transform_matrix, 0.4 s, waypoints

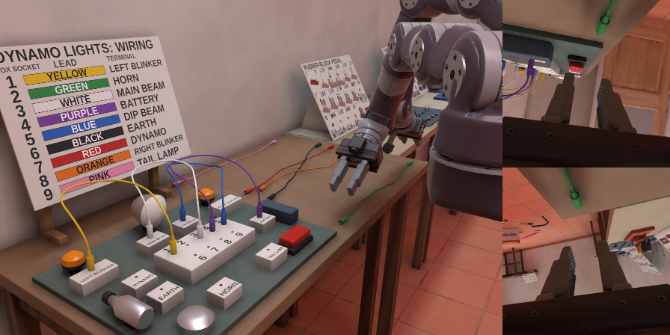R 362 -519 86, 2 -81 -58, 100 0 3, 32. L 361 -48 88, -1 85 -53, -100 -2 0, 32. Base. Camera -31 825 468, 56 -76 -34, -80 -60 0
right matrix: 0.029 0.999 0.015 0.362 0.584 -0.005 -0.812 -0.519 -0.811 0.033 -0.584 0.086; gripper: 0.032
left matrix: 0.005 -1.000 -0.015 0.361 -0.527 -0.015 0.850 -0.048 -0.850 0.003 -0.527 0.088; gripper: 0.032
base: 0.000 0.000 0.000

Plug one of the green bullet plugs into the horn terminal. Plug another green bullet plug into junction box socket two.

right matrix: -0.001 1.000 0.013 0.359 0.574 0.011 -0.819 -0.528 -0.819 0.007 -0.573 0.061
left matrix: 0.004 -1.000 -0.015 0.358 -0.562 -0.015 0.827 -0.060 -0.827 0.005 -0.562 0.062
